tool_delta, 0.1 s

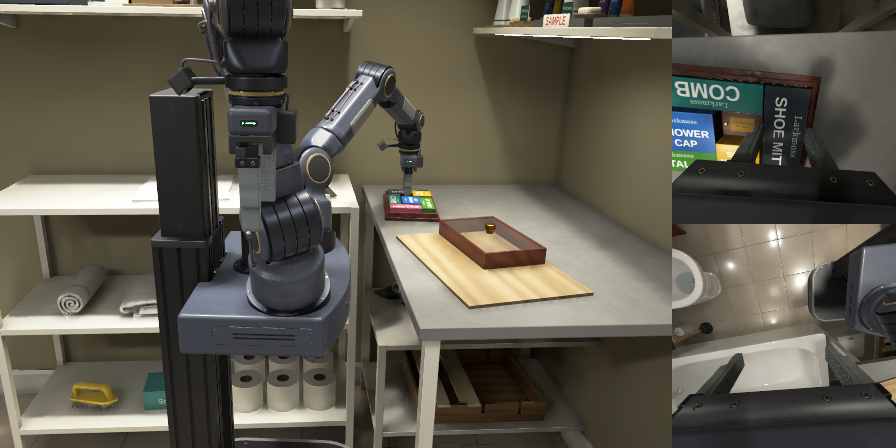R -89 202 669, 0 100 0, 3 0 100, 110. L 236 491 1818, 0 100 0, 6 0 100, 54. Base. Camera 531, 0 32 95, 100 -1 0

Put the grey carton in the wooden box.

R500500500 L500500500500500500507 B500500500
